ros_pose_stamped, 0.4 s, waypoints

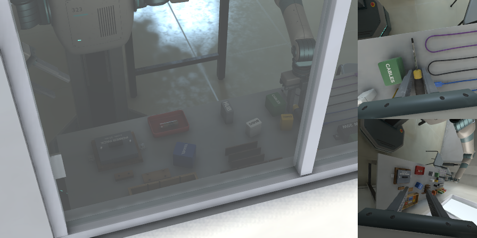R 554 -177 330, 0 71 -71, 0 71 71, 60. L 550 618 14, 0 0 -100, -1 100 0, 32. Base. Camera 1875 -185 1446, -68 19 -70, 28 96 -1
right_pose: {position: {x: 0.5541, y: -0.1770, z: 0.3299}, orientation: {x: 0.003, y: -0.924, z: -0.382, w: 0.001}}
right_gripper: {position: 0.0600}
left_pose: {position: {x: 0.5499, y: 0.6176, z: 0.0143}, orientation: {x: 0.007, y: -1.000, z: 0.001, w: 0.000}}
left_gripper: {position: 0.0320}
base: {forward: 0.0000, left: 0.0000, turn_left: 0.000}

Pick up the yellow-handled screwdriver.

right_pose: {position: {x: 0.5541, y: -0.1769, z: 0.3298}, orientation: {x: 0.004, y: -0.924, z: -0.381, w: 0.000}}
left_pose: {position: {x: 0.5500, y: 0.6176, z: 0.0145}, orientation: {x: 0.008, y: -1.000, z: -0.002, w: 0.000}}
left_gripper: {position: 0.0000}
base: {forward: -0.0002, left: -0.0003, turn_left: 0.000}
